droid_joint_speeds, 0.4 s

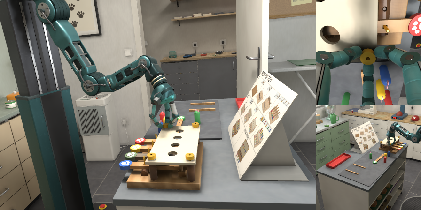R joints -12 19 95 -15 -76 -158, 535 70 111, 0 0 -100, -98 19 0, 23, tips 0 -22 152, 17 10 152, -16 9 152. Torso joints 768. Base. Camera 1058 -725 466, -55 79 -28, 83 54 -10

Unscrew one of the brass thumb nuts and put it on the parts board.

[-0.18, 0.34, -0.57, -0.90, -0.90, 1.96, 0.81, 0.000, -0.005, 0.000, 0.004, 0.001, 0.001, -0.006, 0.002, -0.001, 0.000, 0.000, 0.000, 0.000]
